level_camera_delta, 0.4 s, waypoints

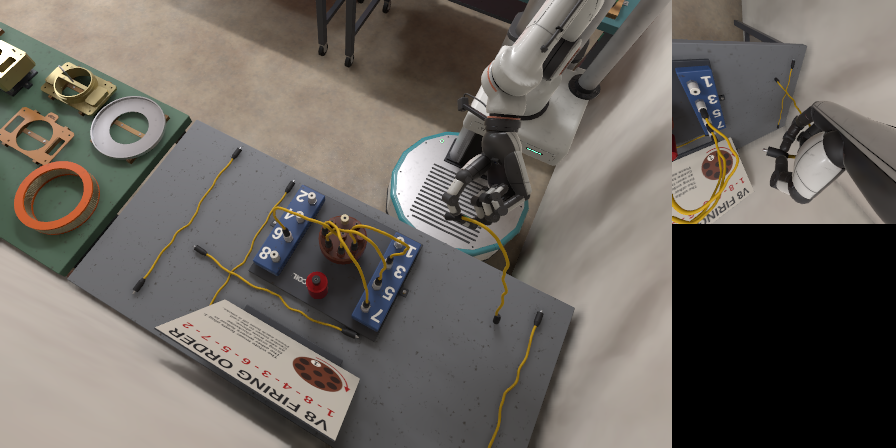R 243 776 310, -64 32 -70, 72 58 -40, 1, tips 27 48 154, 28 78 156, 9 64 89, -15 61 79, -32 60 72. Base. Camera 1129, -1 93 37, 100 1 0

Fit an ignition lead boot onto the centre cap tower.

R386578546485503463499t504516492i501486492m500500500r500500500l501500500 B500500500
